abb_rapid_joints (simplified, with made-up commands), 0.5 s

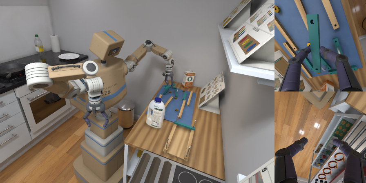R joints 153 46 -118 125 -84 43 124, 294 -311 257, 1 0 -100, 80 61 0, 62, tips 0 -40 146, 0 39 147. L joints 10 118 -24 99 -59 25 88, 289 598 143, 18 -3 -98, -96 21 -19, 15, tips 0 4 147, 0 -28 153. Torso joints 461. Base. Camera 806 -722 837, -48 72 -50, 81 59 7
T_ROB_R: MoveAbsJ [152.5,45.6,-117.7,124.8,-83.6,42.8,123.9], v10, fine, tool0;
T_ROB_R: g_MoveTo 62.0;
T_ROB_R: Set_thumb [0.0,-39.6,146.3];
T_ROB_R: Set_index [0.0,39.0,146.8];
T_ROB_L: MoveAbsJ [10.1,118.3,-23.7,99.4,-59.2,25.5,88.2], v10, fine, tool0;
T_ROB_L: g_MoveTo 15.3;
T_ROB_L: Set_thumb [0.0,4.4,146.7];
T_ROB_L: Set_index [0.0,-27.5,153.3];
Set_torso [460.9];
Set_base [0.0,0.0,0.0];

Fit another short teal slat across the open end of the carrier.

T_ROB_R: MoveAbsJ [152.7,45.7,-117.6,124.8,-83.7,43.0,123.9], v10, fine, tool0;
T_ROB_R: Set_thumb [0.0,-39.5,146.3];
T_ROB_R: Set_index [0.0,38.7,146.7];
T_ROB_L: MoveAbsJ [-27.5,129.9,8.5,90.0,-48.9,34.8,89.3], v400, fine, tool0;
T_ROB_L: g_MoveTo 0.5;
T_ROB_L: Set_thumb [0.0,-9.9,139.6];
T_ROB_L: Set_index [0.0,3.6,143.6];
